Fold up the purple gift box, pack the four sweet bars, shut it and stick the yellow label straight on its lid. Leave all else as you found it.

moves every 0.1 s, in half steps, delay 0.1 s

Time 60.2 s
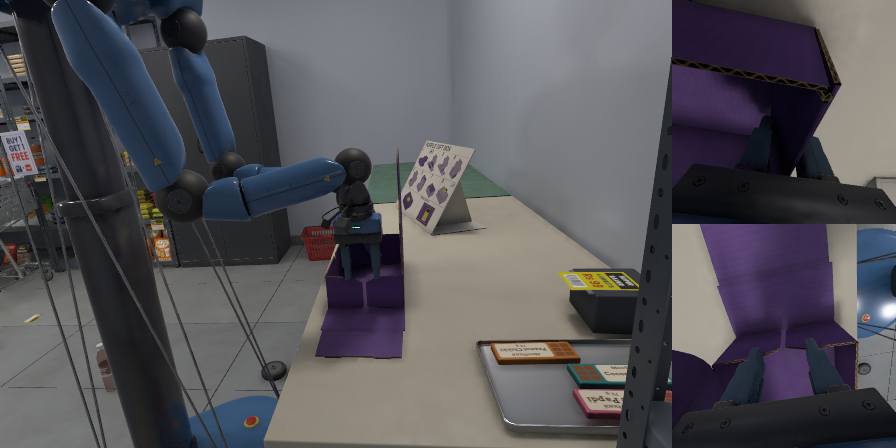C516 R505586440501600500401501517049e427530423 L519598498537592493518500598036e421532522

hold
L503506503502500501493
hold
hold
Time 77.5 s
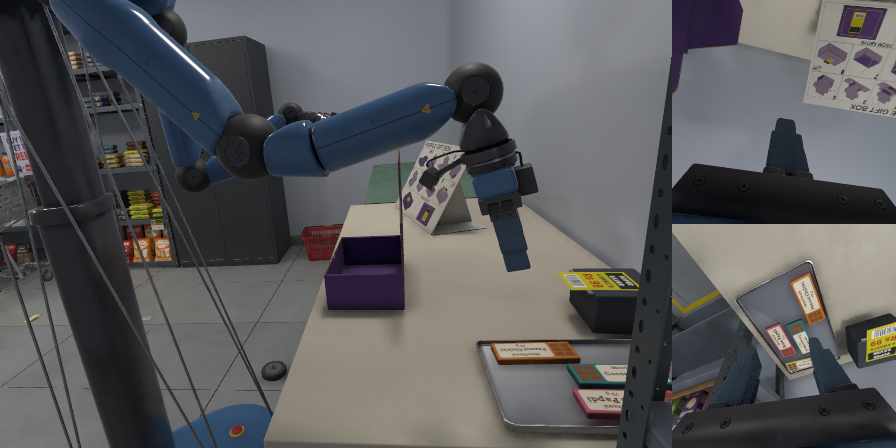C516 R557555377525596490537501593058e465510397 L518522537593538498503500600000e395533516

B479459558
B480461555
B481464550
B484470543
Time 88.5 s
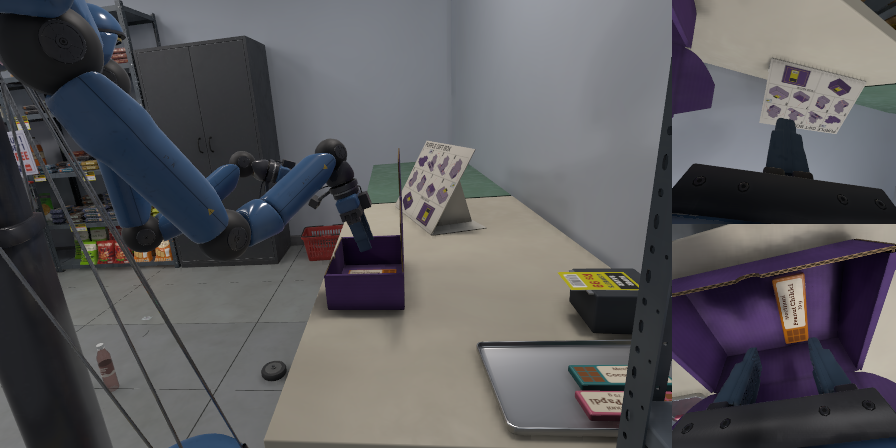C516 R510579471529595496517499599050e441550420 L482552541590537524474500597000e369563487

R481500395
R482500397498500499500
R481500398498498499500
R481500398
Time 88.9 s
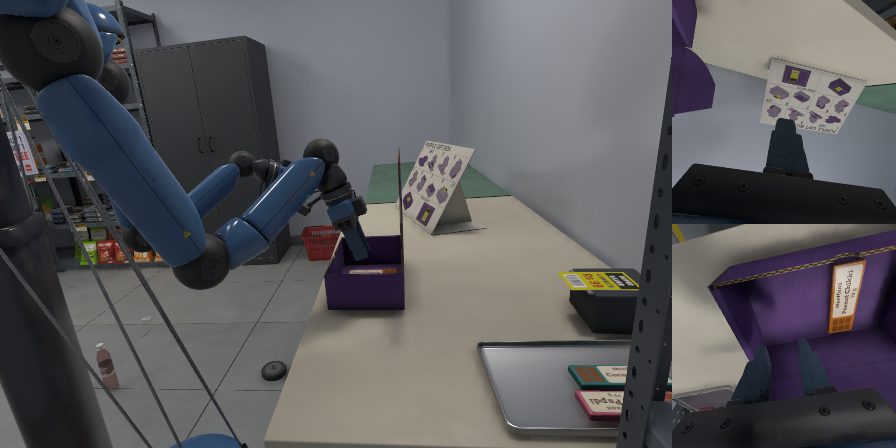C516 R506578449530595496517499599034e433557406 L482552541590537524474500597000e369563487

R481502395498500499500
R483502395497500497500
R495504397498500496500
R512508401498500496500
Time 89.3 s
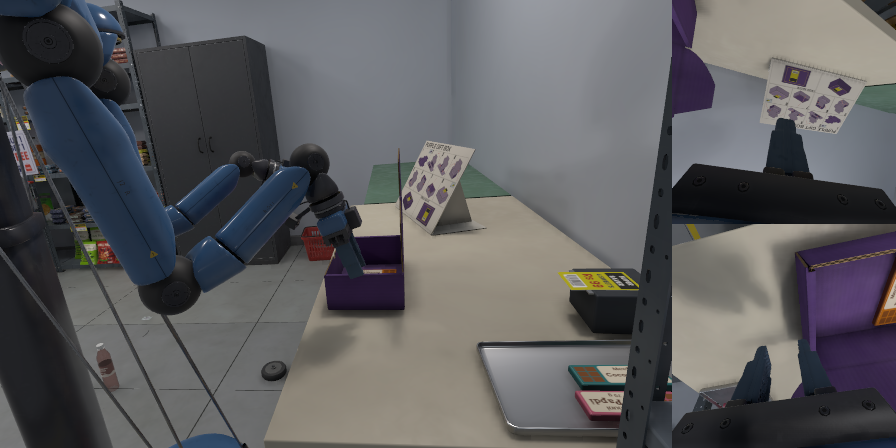C516 R502578427532595496516499599034e423562395 L482552541590537524474500597000e369563487

R539516416498498496500
R566522433498498496500
R585528448498498496500
R593530460497498495500
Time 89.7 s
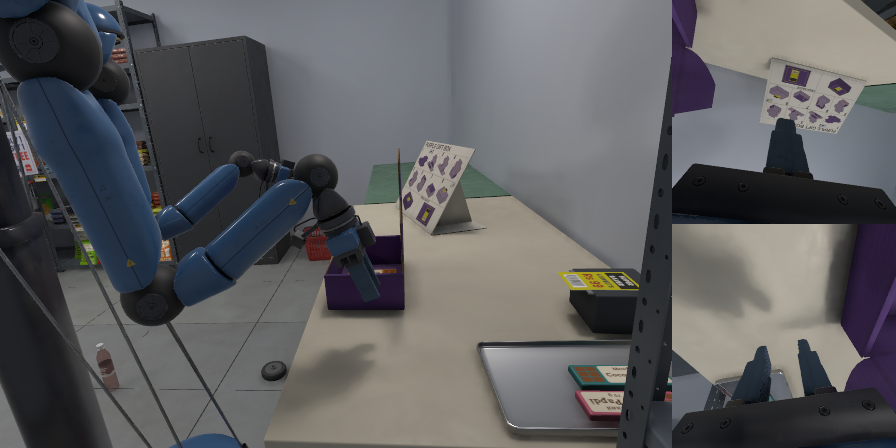C516 R510581408535594496514499599034e422562390 L482552541590537524474500597000e369563487

R595528467498498493500
R597526469499498494500
R598524470499498494500
R598520473
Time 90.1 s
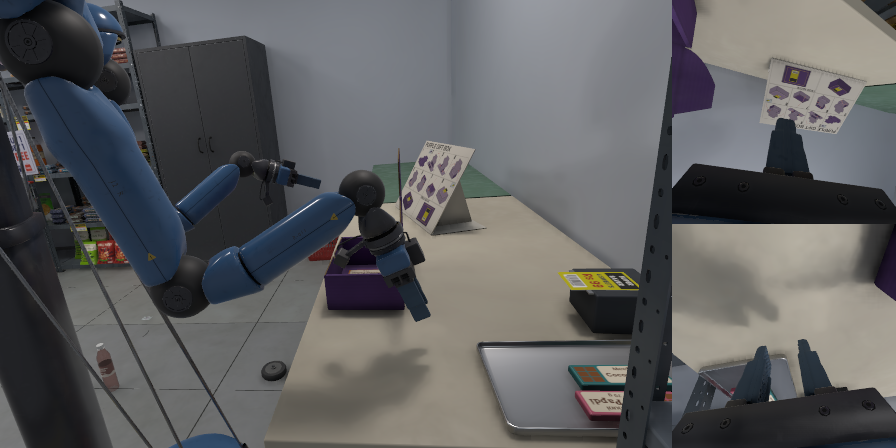C516 R528587401538593496513500599034e434559390 L482552541590538524474500597000e369563487

R602512478498500496500
R601504482
R583500488
R562498492
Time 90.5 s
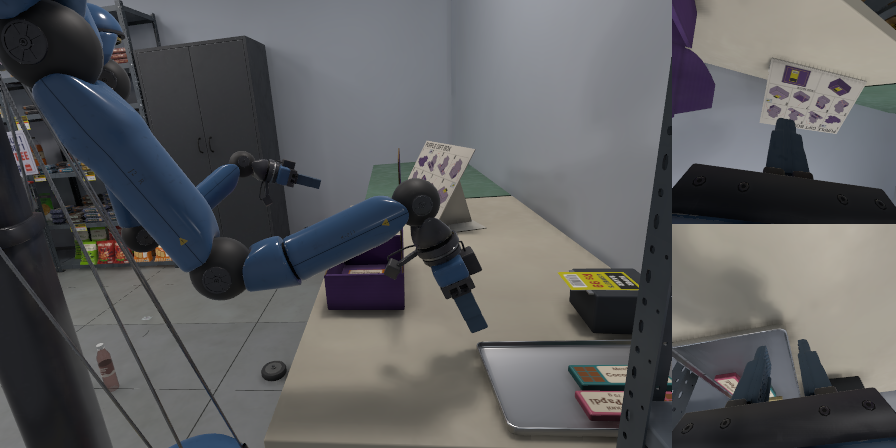C516 R552591395540592495512500599034e451553390 L482552541590537524474500597000e369563487

R534496497
R510496501
hold
R500500500
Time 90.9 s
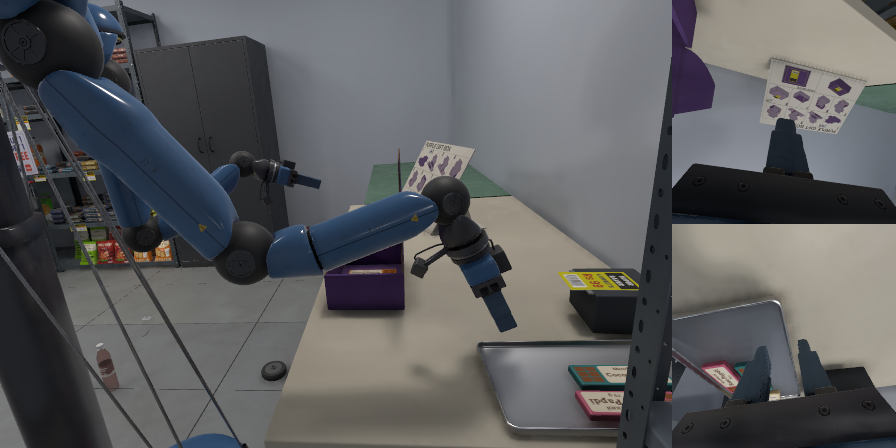C516 R561590394540592495512500599034e458548390 L482552541590538524474500597000e369563487

R502502501
R509514502
R513526506
R512538505
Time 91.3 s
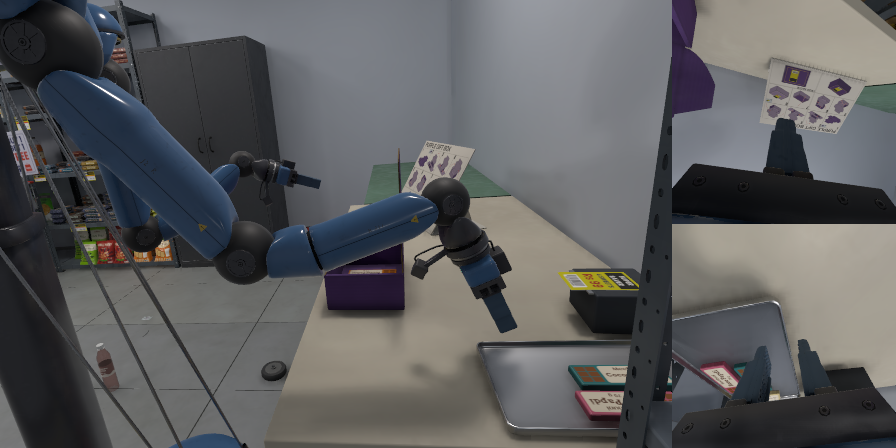C516 R561591394540591495512500599034e459548390 L482552541590537524474500597000e369563487

R507540504501500498500
R502534501
R498524499
R498512499
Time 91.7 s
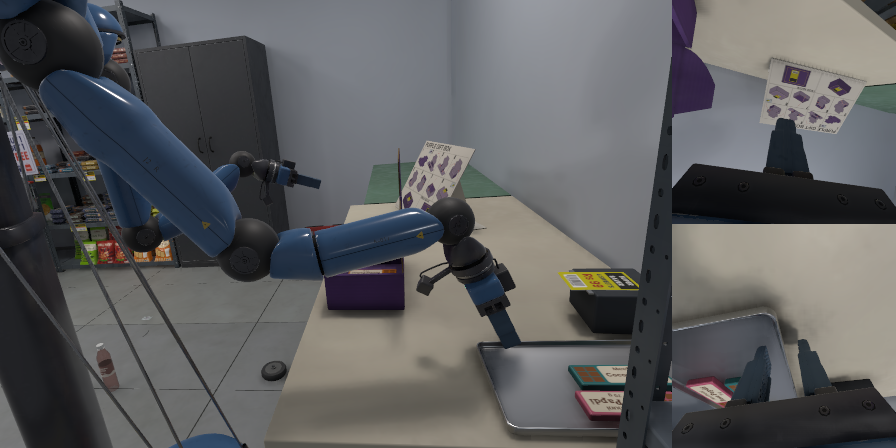C516 R563599395540591495512500599034e460547391 L482552541590538524474500597000e369563487

hold
R500500500
R500500500500500500466
hold
hold
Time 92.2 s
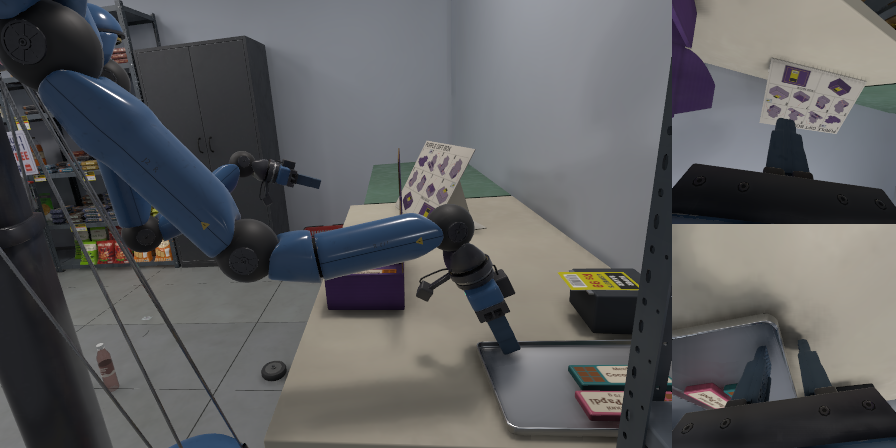C516 R563602395541591495512500599034e460548391 L482552541590537524474500597000e369563487

hold
hold
hold
hold
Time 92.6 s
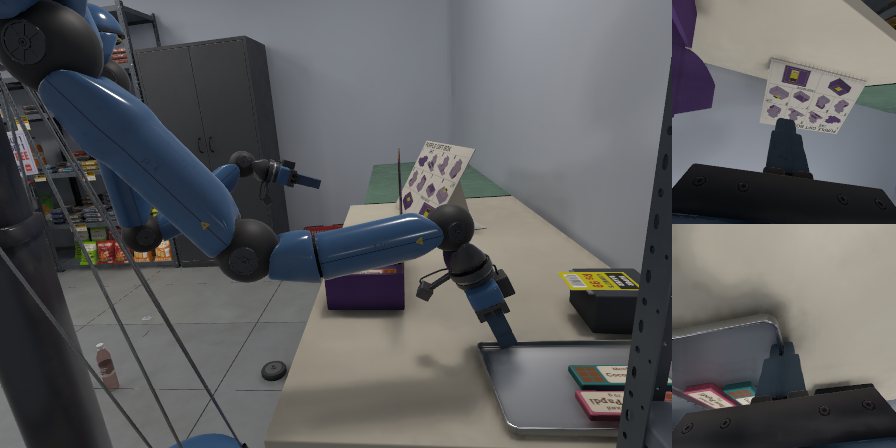C516 R563602395541591495512500599003e460548391 L482552541590537524474500597000e369563487

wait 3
R485498503
R465498505
R447498508
R435498509 L497498500
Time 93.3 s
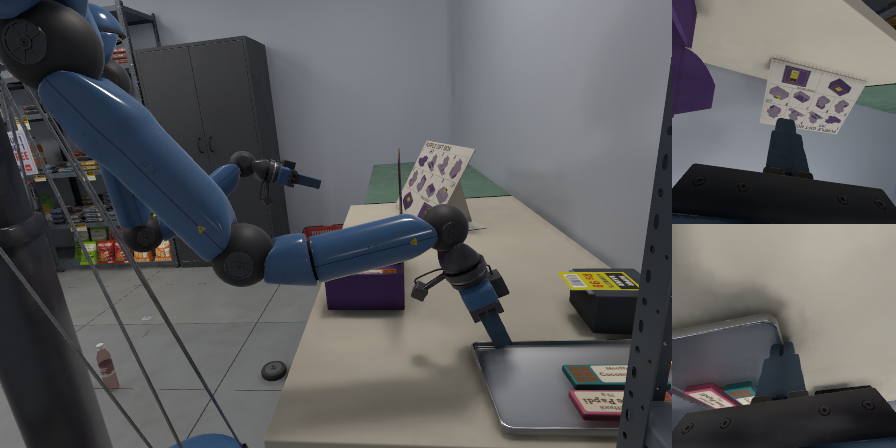C516 R560602395541591495512500599003e456550391 L482552541590538524474500597000e369563487

R430498509
R430498512
R431498510
R431500510
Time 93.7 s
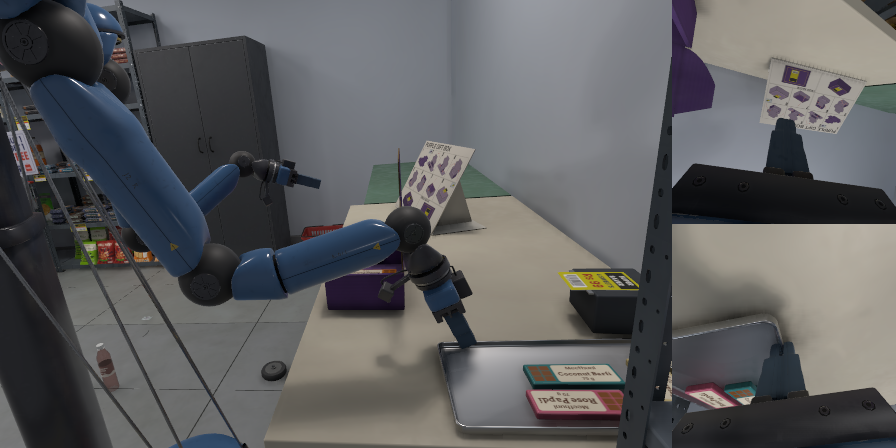C516 R545602397541591495512500599003e442557390 L482552541590537524474500597000e369563487

R431500510
R430498509
R430498509
R430498509
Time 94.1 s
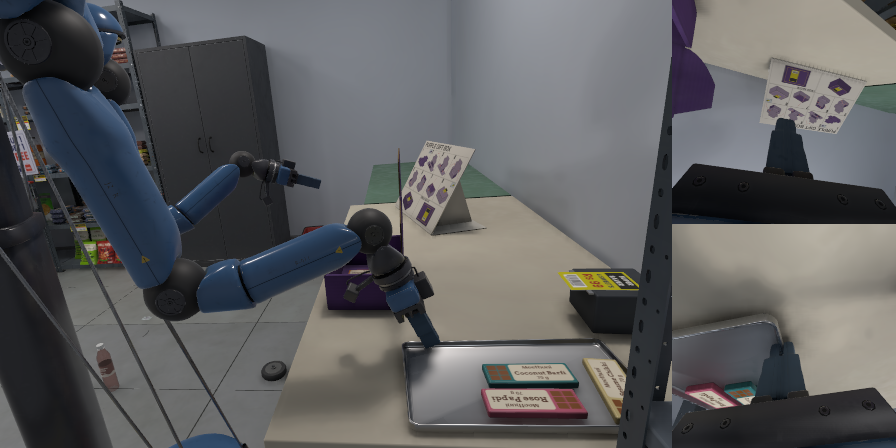C516 R530602400541591495512500599003e428561389 L482552541590537524474500597000e369563487

R431498510
R431500510
R431500510
R433498509
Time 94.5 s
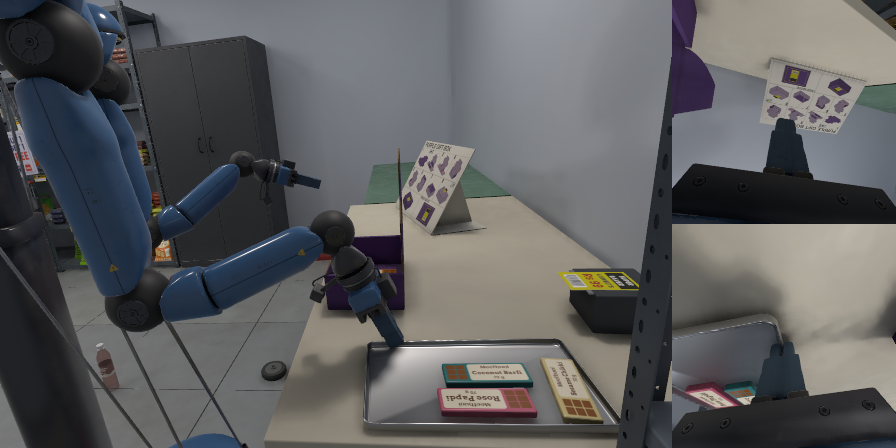C516 R515602402541591495512500599003e414563387 L482552541590537524474500597000e369563487

R444498508
R459500505500500500532
R479500503
R493498502
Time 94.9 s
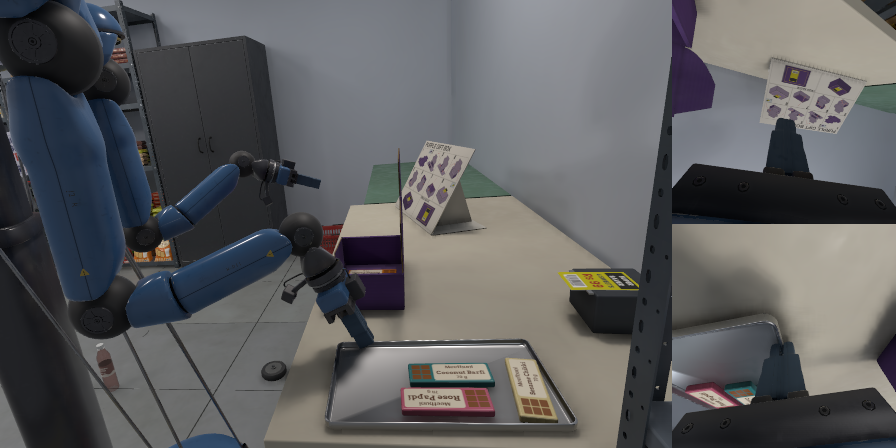C516 R502602403541591495512500599003e403563384 L482552541590537524474500597000e369563487

hold
hold
hold
hold
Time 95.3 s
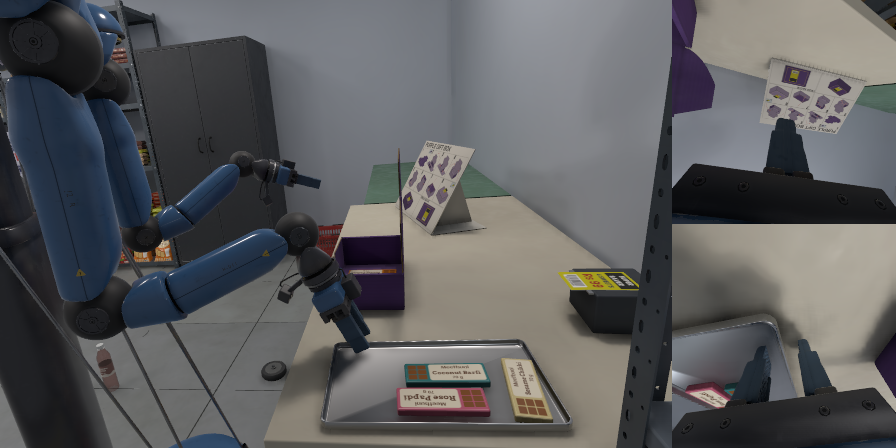C516 R501601404541591495512500599035e402563384 L482552541590537524474500597000e369563487

hold
R500476497
R504454493499500502524
R523454467494502508500
R543464439488506511500
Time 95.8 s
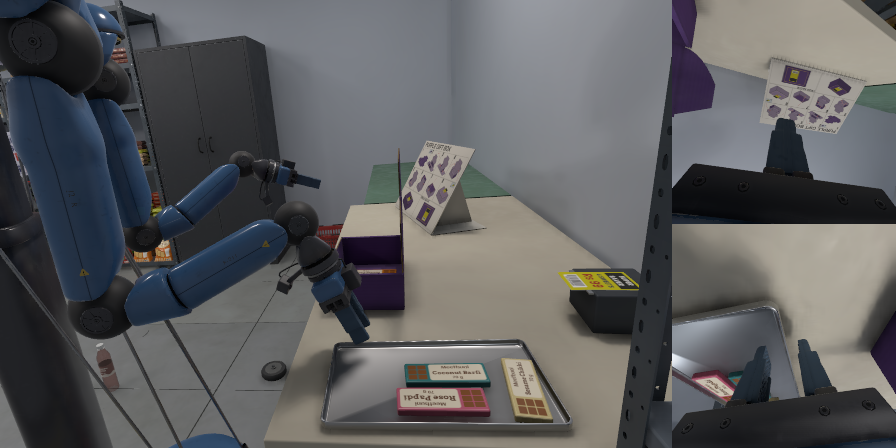C516 R502595402540591494512501599035e403563385 L482552541590537524474500597000e369563487

R553476424486506514500
R556484417484506516500
R556486414483506514500
R556486414483506514500
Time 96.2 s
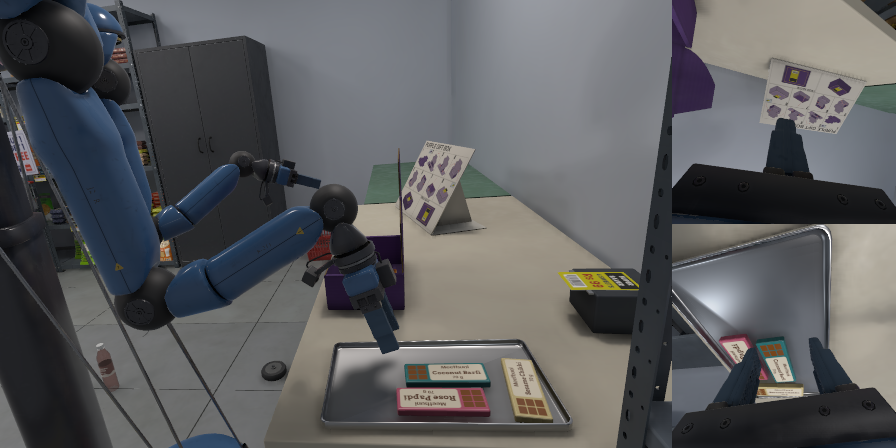C516 R514590385530594483516513598059e419562387 L482552541590538524474500597000e369563487

R556486414483508514500
R555488418484508513500
R545490433487506510500
R534490450488504508500
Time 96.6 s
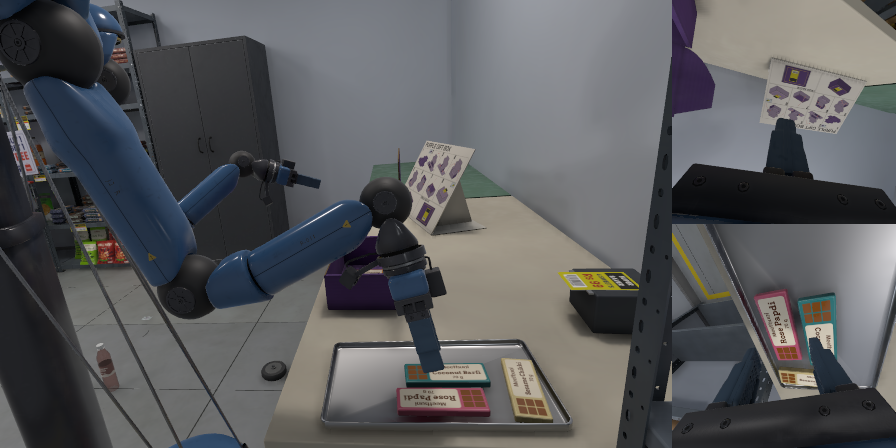C516 R525588369520594472518524595059e438559386 L482552541590537524474500597000e369563487

R517494473
hold
hold
hold
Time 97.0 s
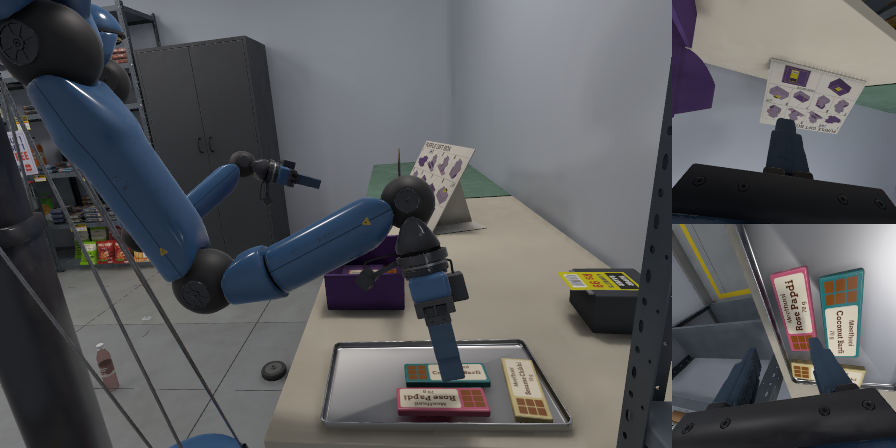C516 R529587362516593467519530593059e444556385 L482552541590538524474500597000e369563487

hold
hold
R502500501
R502500501
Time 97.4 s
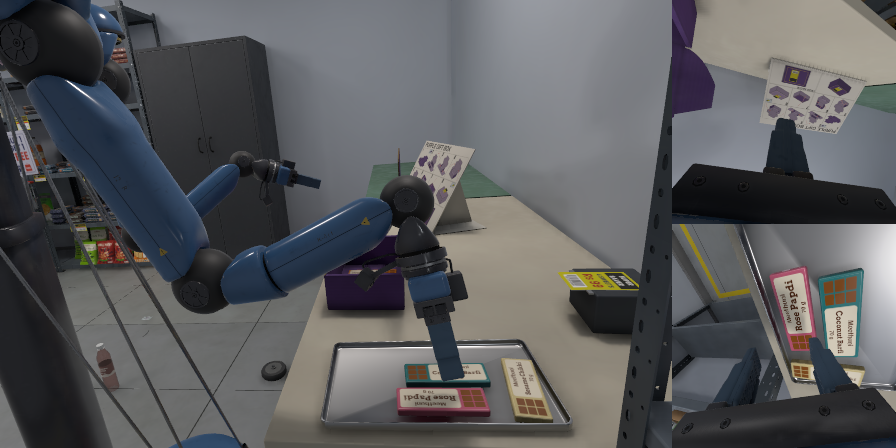C516 R529587362516593467519530593059e444556385 L482552541590537524474500597000e369563487

hold
hold
R498520499
R497538500502498501500
R496540502
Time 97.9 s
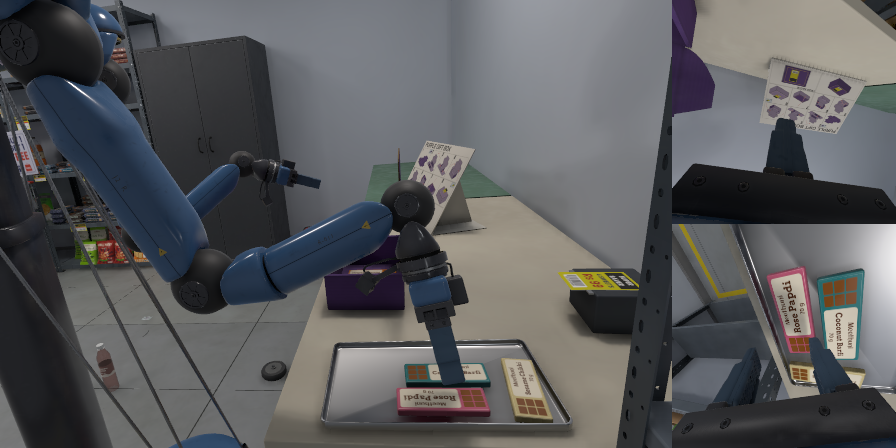C516 R529590362516593467519530594059e444556385 L482552541590537524474500597000e369563487

R499532502
R500524500
R500518500
R502514507504498498500
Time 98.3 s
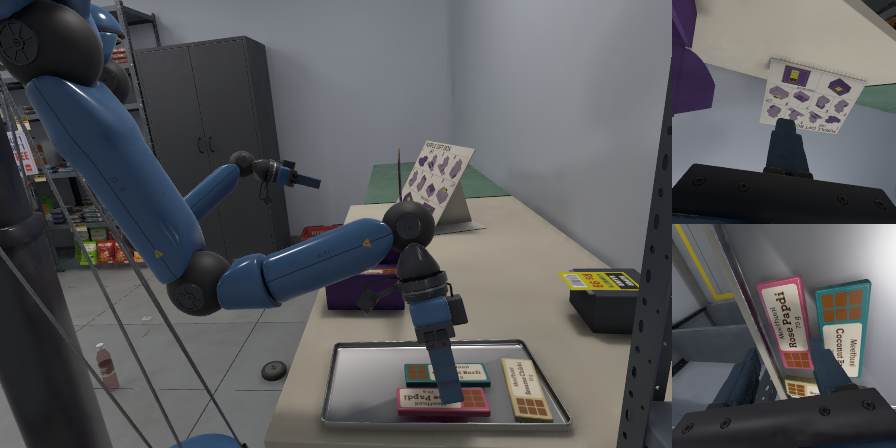C516 R529597362516593468518530594059e442557385 L482552541590537524474500597000e369563487

R503510513511498499500
R502512510523496498500
R502514504529494496500
R501514498532492496500
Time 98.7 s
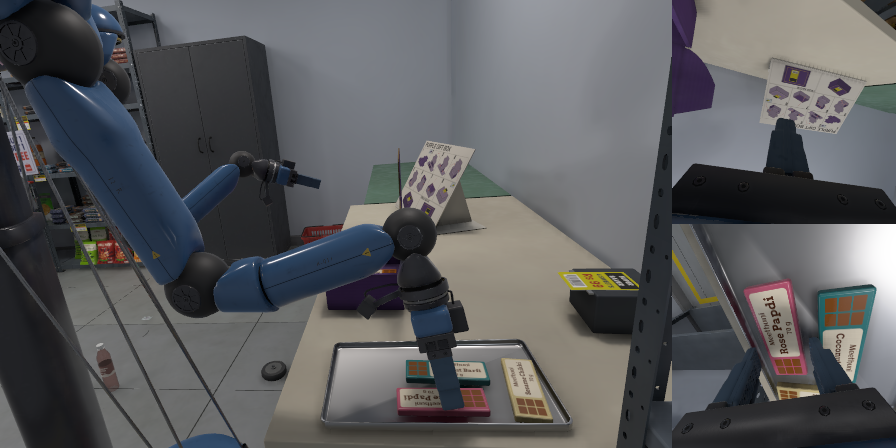C516 R530600364518596479516518597059e441557384 L482552541590537524474500597000e369563487

R503514497532492496500
R501508498520496498500
hold
hold
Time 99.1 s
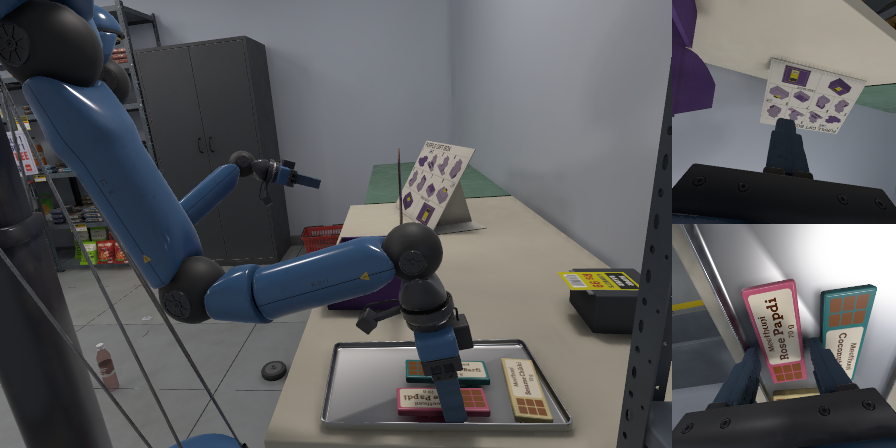C516 R530602364520598498512500599059e441557380 L482552541590537524474500597000e369563487

R500498500500500500495
hold
hold
R498500499
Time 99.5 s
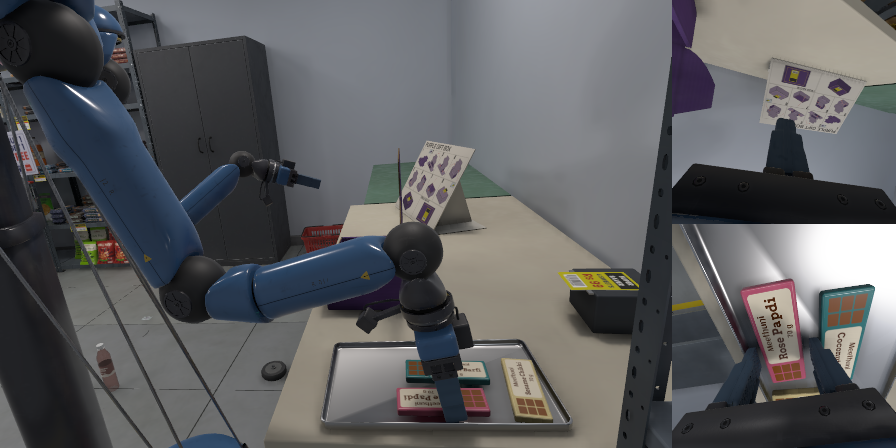C516 R530602364520598498512500599055e441557380 L482552541590537524474500597000e369563487

R498500499500500500495
hold
R500500500500500500495
hold
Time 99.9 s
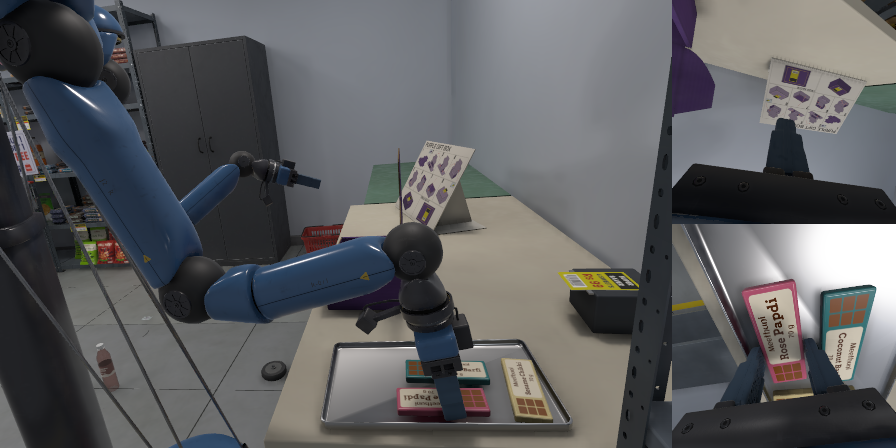C516 R530602364520598498512500599046e441557380 L482552541590537524474500597000e369563487

R500500500500500500495
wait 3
R500474500
R496450505
R484438526
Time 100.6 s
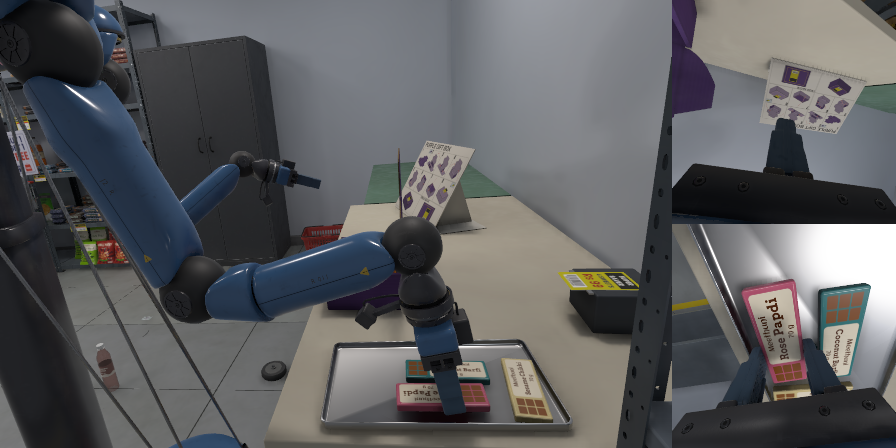C516 R530600364520598498512500599045e441557380 L482552541590537524474500597000e369563487

R469440552500502500500
R454454574
R447470586500502500500
R447476589
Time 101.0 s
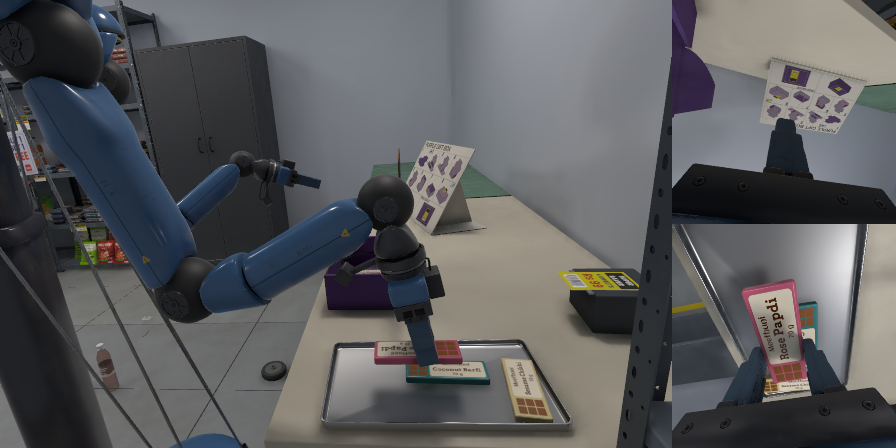C516 R522587376521598497513500599045e437558383 L482552541590537524474500597000e369563487

R447476589
R447474589503502497500
R448474590502502494500
R454474592504502493500
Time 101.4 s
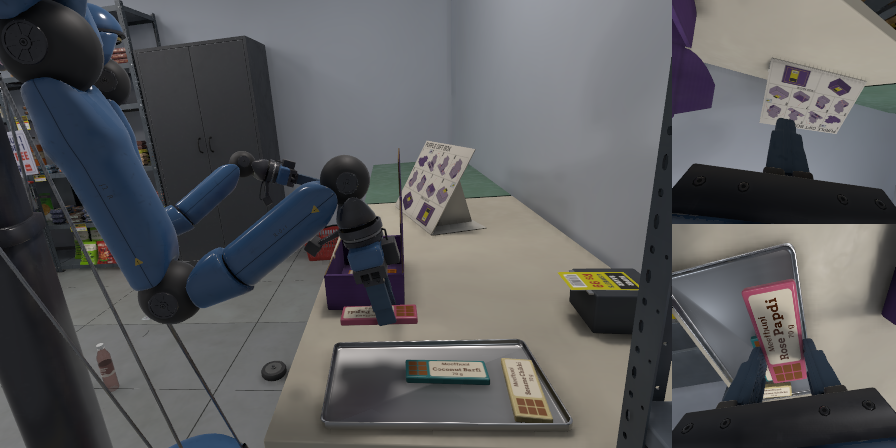C516 R511581396523597497515500599045e428561388 L482552541590538524474500597000e369563487

R463476597505502491500
R479480603505500491500
R492486606505500494500
R507496604504500501500
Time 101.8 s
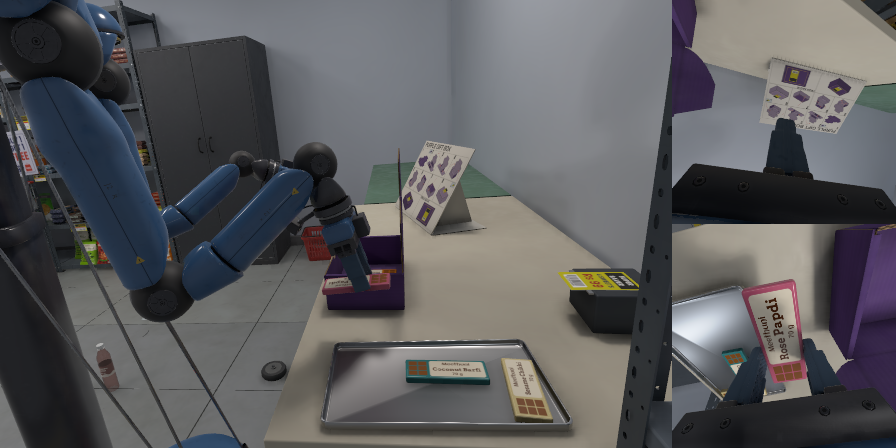C516 R504576417529596499516496599045e424562392 L482552541590537524474500597000e369563487

R515502607502500507500
R518504606498502509500
R519504605498502509500
R521506603498500509500
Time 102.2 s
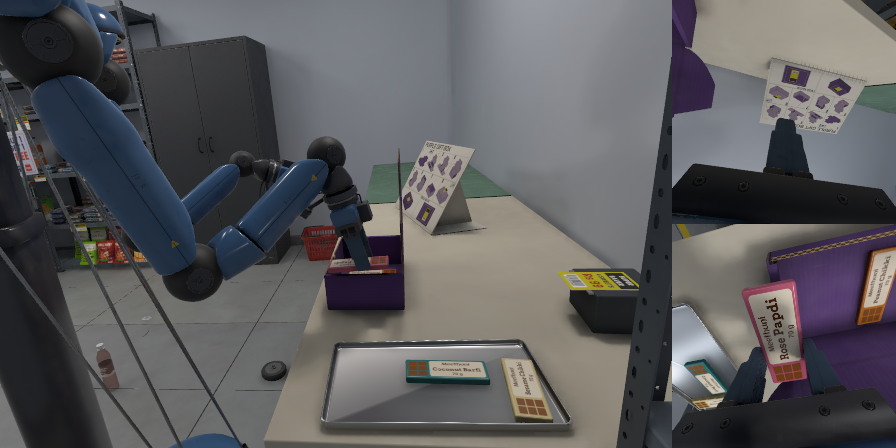C516 R507577440524597498517498598045e433559401 L482552541590538524474500597000e369563487

R519512596496500507500
R516542571
R514576540
R510592516
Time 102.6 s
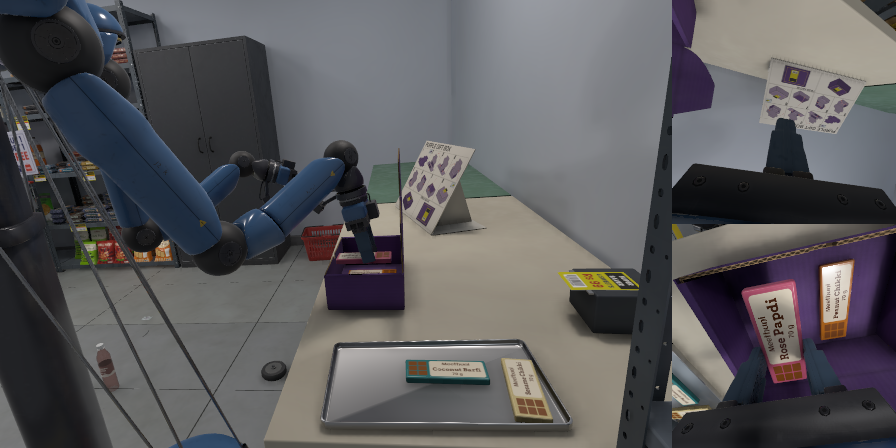C516 R511584458520598496518501598045e441553412 L482552541590538524474500597000e369563487

R506590502
R503568497
R501542498503500500514
R500520500500500500513
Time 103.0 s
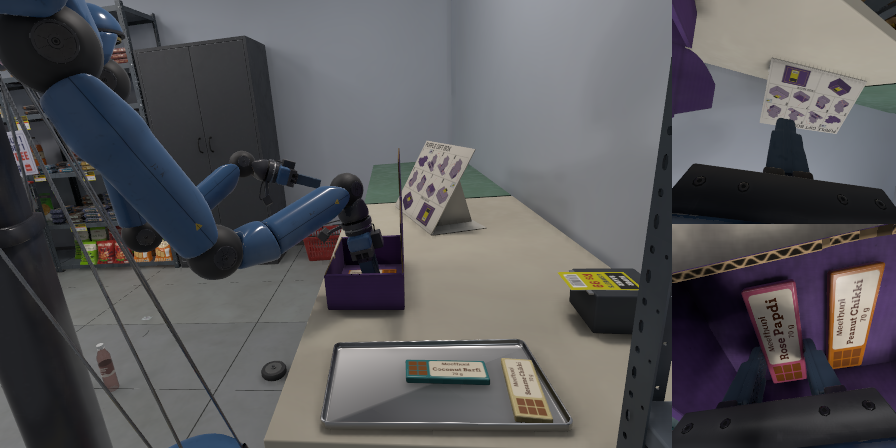C516 R513601459520598496517500598045e440554411 L482552541590538524474500597000e369563487

R498506499500500500500
hold
hold
hold
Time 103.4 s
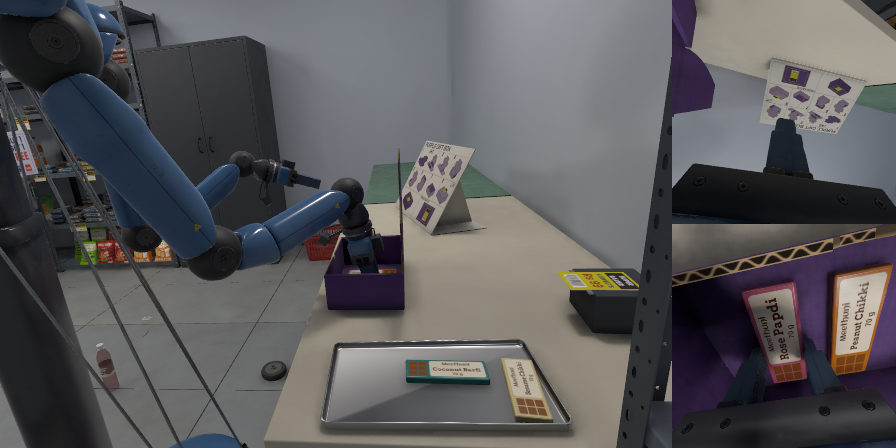C516 R513602459520598497517500598045e439554411 L482552541590537524474500597000e369563487

hold
hold
hold
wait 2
R500474500
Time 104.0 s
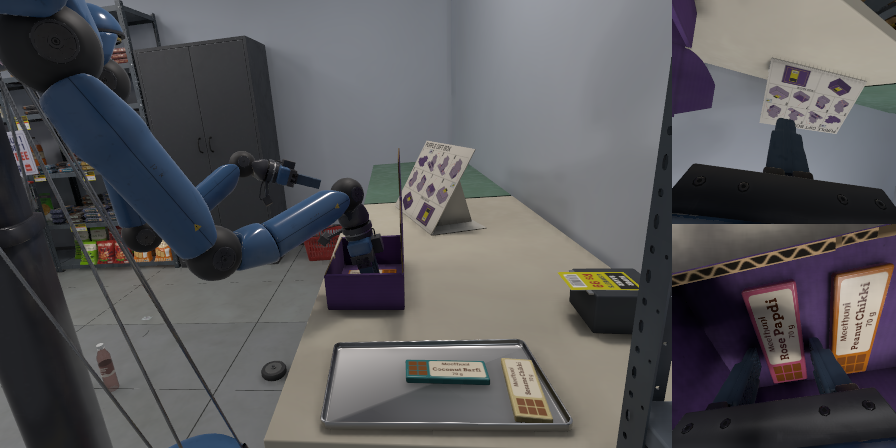C516 R513602459520598497517500598058e439554411 L482552541590537524474500597000e369563487

R497448500
R494422501
R493408496
R488418474
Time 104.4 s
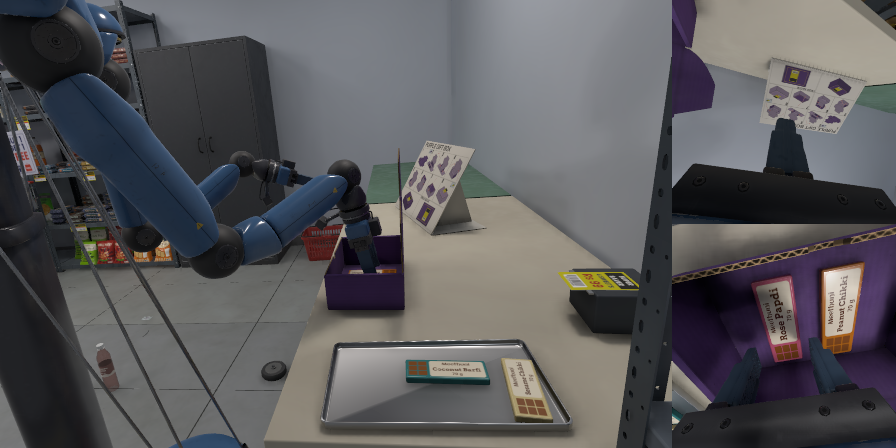C516 R512592459520598497517499598058e440554412 L482552541590537524474500597000e369563487

R481438445500500500500
R479464420502500494500
R477482405506500490500
R475494399504500493500
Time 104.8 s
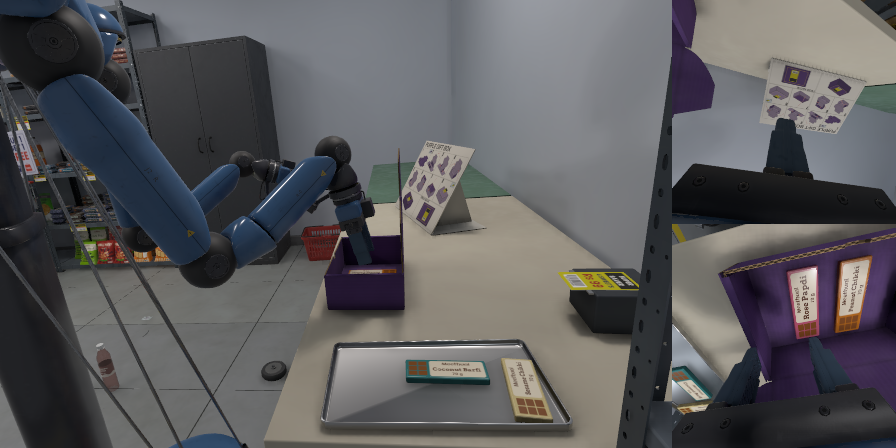C516 R508578446524597499517497598058e437556407 L482552541590537524474500597000e369563487

R474498397499500494500
R478498398499500494500
R485498396499502494500
R502506398496502499500
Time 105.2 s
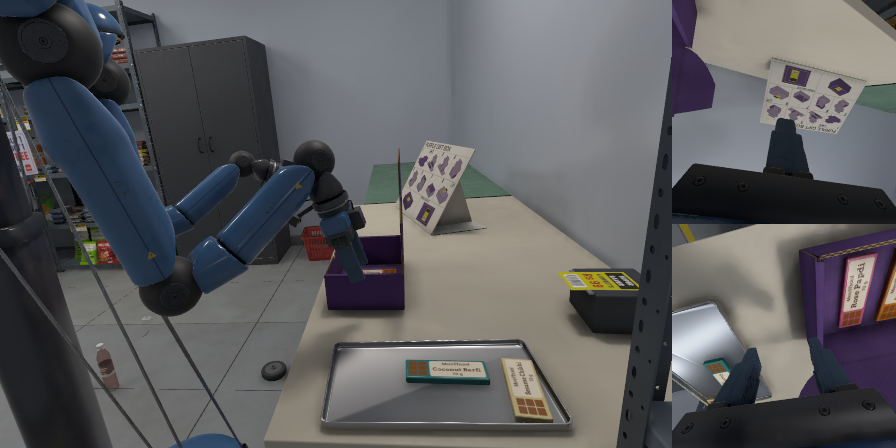C516 R503577424529596501517494598058e426561395 L482552541590537524474500597000e369563487

R521516400495500506500
R540526408494500513500
R558530418494500516500
R569528427
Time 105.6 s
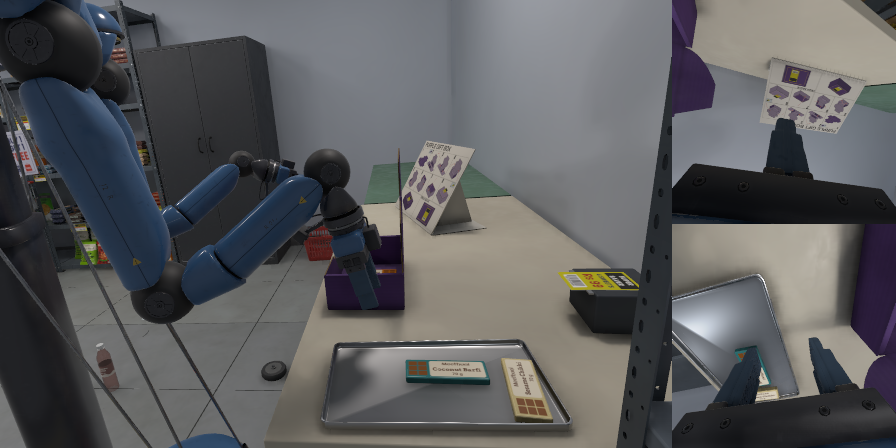C516 R509581403523597498517498599058e425562390 L482552541590537524474500597000e369563487

R575524429
R575522429
R572522432
R560518443
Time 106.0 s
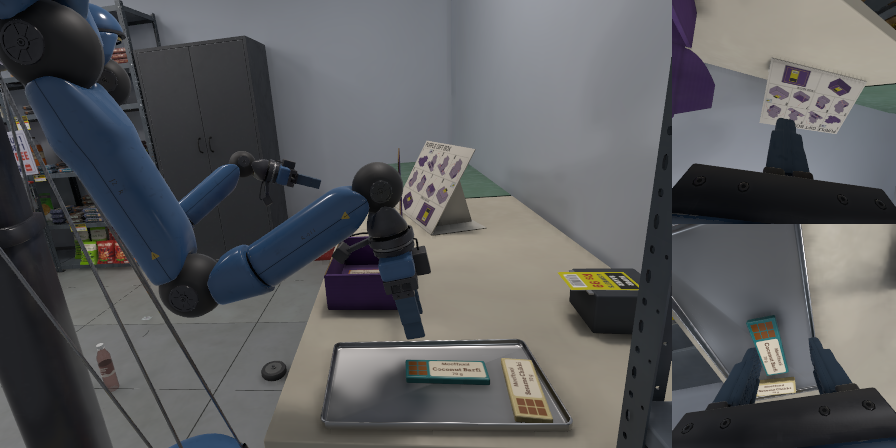C516 R525586387520598497517499599058e437559387 L482552541590537524474500597000e369563487

R546512460
R525506479
R508502494
hold
